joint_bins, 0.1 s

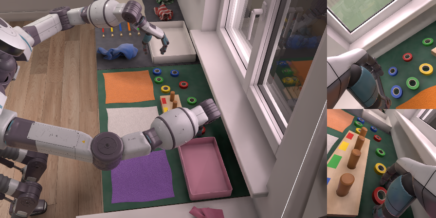R joints 114 14 -72 47 100 -68 -51, 967 16 23, 0 0 -100, 24 97 0, 62, tips 21 17 153, 30 99 155, 6 99 154. L joints 89 68 -38 106 60 -80 35, 767 461 147, -1 0 -100, -99 -12 1, 62, tips 21 -16 153, 30 -99 155, 5 -99 155. Torso joints 284. Base. Camera 675 -1175 1287, 7 72 -69, 100 -6 4

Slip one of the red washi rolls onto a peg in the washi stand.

128 128 128 128 128 128 128 133 128 128 128 128 128 128 128 128 128 128 128 128 128 128 128 128 134 128 128 128 128 128 128 128 128 128 128 128 128 128
